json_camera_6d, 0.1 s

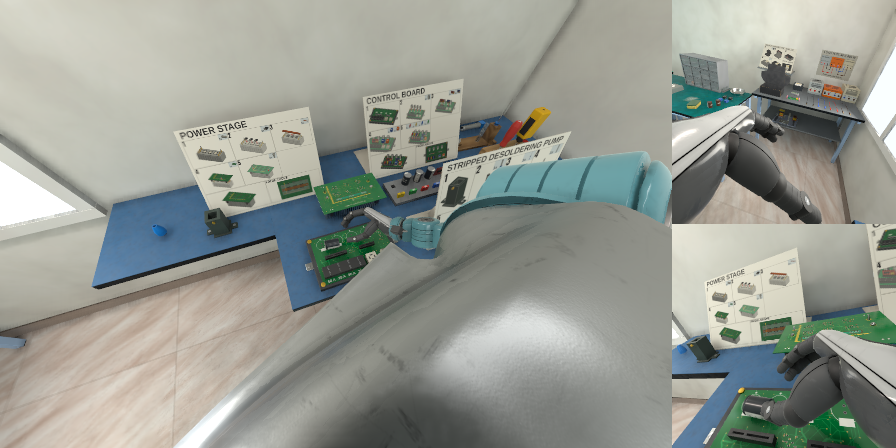R 37 22 684, -82 46 34, -23 -81 54, 42, tips 15 18 124, 21 76 125, 4 75 125. L -478 147 219, -60 -3 80, 62 -65 44, 96, tips 15 12 123, 21 -106 124, 4 -106 125. Base. Head -44 56. Camera 1448, 0 -56 -83
{"right": {"position": [0.037, 0.022, 0.684], "rotation": [-0.526, -0.364, -0.769, -0.232, -0.808, 0.542], "gripper": 0.042, "thumb": [0.015, 0.018, 0.124], "index": [0.021, 0.076, 0.125], "middle": [0.004, 0.075, 0.125]}, "left": {"position": [-0.478, 0.147, 0.219], "rotation": [-0.507, -0.755, -0.415, 0.615, -0.655, 0.439], "gripper": 0.096, "thumb": [0.015, 0.012, 0.123], "index": [0.021, -0.106, 0.124], "middle": [0.004, -0.106, 0.125]}, "base": [0.000, 0.000, 0.000], "head": [-0.762, 0.979]}

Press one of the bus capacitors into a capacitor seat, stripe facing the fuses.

{"right": {"position": [0.019, 0.029, 0.685], "rotation": [-0.527, -0.369, -0.766, -0.224, -0.809, 0.544], "gripper": 0.042, "thumb": [0.015, 0.018, 0.124], "index": [0.021, 0.076, 0.125], "middle": [0.004, 0.075, 0.125]}, "left": {"position": [-0.479, 0.147, 0.219], "rotation": [-0.508, -0.755, -0.415, 0.616, -0.655, 0.439], "gripper": 0.096, "thumb": [0.015, 0.012, 0.123], "index": [0.021, -0.106, 0.124], "middle": [0.004, -0.106, 0.125]}, "base": [0.000, 0.000, 0.000], "head": [-0.762, 0.979]}
